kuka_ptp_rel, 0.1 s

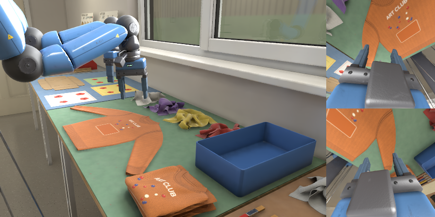R joints -5 13 99 0 -108 -48, 524 -180 970, 7 0 -100, 79 -61 6, 67. L joints -11 26 80 0 -106 -41, 577 117 970, 0 0 -100, -79 -62 0, 65. Torso joints 788. Base. Camera 140 -965 1209, 51 80 -32, 84 -54 0

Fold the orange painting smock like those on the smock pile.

R: PTP_REL {A1 -0.63, A2 2.08, A3 -2.36, A4 0.09, A5 -0.36, A6 -2.75}
R: GRIP(62.0)
L: PTP_REL {A1 -0.11, A2 1.10, A3 -1.10, A4 -0.02, A5 0.01, A6 -3.86}
L: GRIP(62.0)
